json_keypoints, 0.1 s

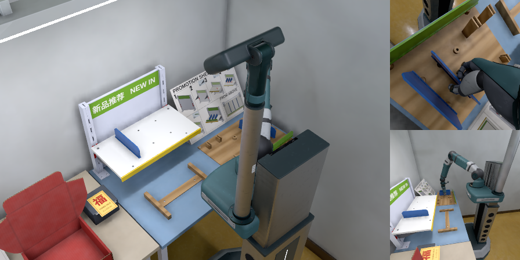R 420 -384 46, 11 -59 -80, -15 78 -60, 2, tips 17 45 122, 22 62 91, 5 64 95. Base. Camera -626 809 1466, 58 -45 -68, -62 -79 0
{"arm": {"points": [405.9, -312.5, 142.0, 421.2, -392.4, 53.1, 417.9, -374.9, 39.5], "thumb": [16.8, 45.3, 122.3], "index": [22.3, 61.9, 90.9], "middle": [4.7, 63.6, 94.7]}, "base": [0.0, 0.0, 0.000]}

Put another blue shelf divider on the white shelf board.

{"arm": {"points": [405.8, -313.3, 138.2, 421.4, -393.3, 49.4, 418.1, -375.7, 35.8], "thumb": [16.7, 45.5, 122.3], "index": [22.3, 61.9, 90.8], "middle": [4.7, 63.7, 94.7]}}
